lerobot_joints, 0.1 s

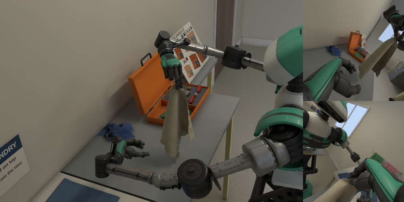R joints 100 19 -68 54 143 -103 -72, 476 -10 1180, -28 31 -91, -54 73 42, 0, tips 14 40 125, 24 48 125, 6 50 126, -10 43 56, -22 42 51. L joints 74 39 -65 43 141 -90 -21, 549 197 989, -62 -66 -42, -73 69 0, 42, tips 15 -18 125, 23 -75 126, 6 -75 125, -10 -40 66, -22 -39 60. Torso joints 259. Base. Camera 23 1115 1838, 39 -76 -51, -90 -42 -6
{"right_j1.pos": 99.6, "right_j2.pos": 18.6, "right_j3.pos": -68.4, "right_j4.pos": 54.0, "right_j5.pos": 143.4, "right_j6.pos": -103.1, "right_j7.pos": -71.6, "right_grip.pos": 0, "right_thumb_x.pos": 13.7, "right_thumb_y.pos": 40.5, "right_thumb_z.pos": 124.9, "right_index_x.pos": 23.6, "right_index_y.pos": 47.6, "right_index_z.pos": 124.9, "right_middle_x.pos": 5.7, "right_middle_y.pos": 49.9, "right_middle_z.pos": 125.9, "right_ring_x.pos": -10.2, "right_ring_y.pos": 43.4, "right_ring_z.pos": 55.8, "right_little_x.pos": -21.8, "right_little_y.pos": 41.8, "right_little_z.pos": 50.7, "left_j1.pos": 74.2, "left_j2.pos": 38.8, "left_j3.pos": -65.1, "left_j4.pos": 43.3, "left_j5.pos": 141.0, "left_j6.pos": -90.2, "left_j7.pos": -21.3, "left_grip.pos": 44, "left_thumb_x.pos": 15.3, "left_thumb_y.pos": -18.1, "left_thumb_z.pos": 124.6, "left_index_x.pos": 23.4, "left_index_y.pos": -75.0, "left_index_z.pos": 125.9, "left_middle_x.pos": 6.4, "left_middle_y.pos": -75.1, "left_middle_z.pos": 125.0, "left_ring_x.pos": -9.9, "left_ring_y.pos": -40.4, "left_ring_z.pos": 66.0, "left_little_x.pos": -21.7, "left_little_y.pos": -39.2, "left_little_z.pos": 60.0, "t1.pos": 258.6, "forward.pos": 0.0, "left.pos": 0.0, "turn_left.pos": 0.0}

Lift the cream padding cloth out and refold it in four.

{"right_j1.pos": 99.7, "right_j2.pos": 16.3, "right_j3.pos": -67.8, "right_j4.pos": 51.1, "right_j5.pos": 143.3, "right_j6.pos": -106.4, "right_j7.pos": -74.9, "right_grip.pos": 0, "right_thumb_x.pos": 16.6, "right_thumb_y.pos": 58.9, "right_thumb_z.pos": 117.9, "right_index_x.pos": 21.6, "right_index_y.pos": 42.0, "right_index_z.pos": 122.5, "right_middle_x.pos": 5.1, "right_middle_y.pos": 41.0, "right_middle_z.pos": 121.4, "right_ring_x.pos": -10.3, "right_ring_y.pos": 43.7, "right_ring_z.pos": 55.6, "right_little_x.pos": -21.1, "right_little_y.pos": 41.0, "right_little_z.pos": 51.4, "left_j1.pos": 75.1, "left_j2.pos": 35.9, "left_j3.pos": -65.3, "left_j4.pos": 38.5, "left_j5.pos": 140.6, "left_j6.pos": -93.4, "left_j7.pos": -23.4, "left_grip.pos": 43, "left_thumb_x.pos": 15.4, "left_thumb_y.pos": -18.2, "left_thumb_z.pos": 124.7, "left_index_x.pos": 23.4, "left_index_y.pos": -75.0, "left_index_z.pos": 125.9, "left_middle_x.pos": 6.4, "left_middle_y.pos": -75.1, "left_middle_z.pos": 124.9, "left_ring_x.pos": -9.9, "left_ring_y.pos": -40.4, "left_ring_z.pos": 66.1, "left_little_x.pos": -21.6, "left_little_y.pos": -39.3, "left_little_z.pos": 60.0, "t1.pos": 258.6, "forward.pos": 0.1, "left.pos": -0.1, "turn_left.pos": 0.0}
